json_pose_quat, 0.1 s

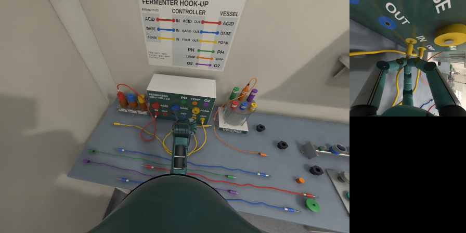R 528 -114 60, 52 -61 -60, -37 -79 48, 0, tips 0 -10 152, 5 3 151, -7 4 152. Base. Camera 95 -2 696, 62 -1 -78, -1 -100 0
{"arm": {"position": [0.528, -0.114, 0.060], "rotation": [0.306, 0.890, -0.095, 0.324], "gripper": 0.000, "thumb": [0.000, -0.010, 0.152], "index": [0.005, 0.003, 0.151], "middle": [-0.007, 0.004, 0.152]}, "base": [0.000, 0.000, 0.000]}

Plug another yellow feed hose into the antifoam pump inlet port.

{"arm": {"position": [0.534, -0.113, 0.056], "gripper": 0.031, "thumb": [0.000, 0.017, 0.135], "index": [-0.024, -0.013, 0.126], "middle": [0.023, -0.013, 0.126]}, "base": [0.001, 0.000, 0.001]}
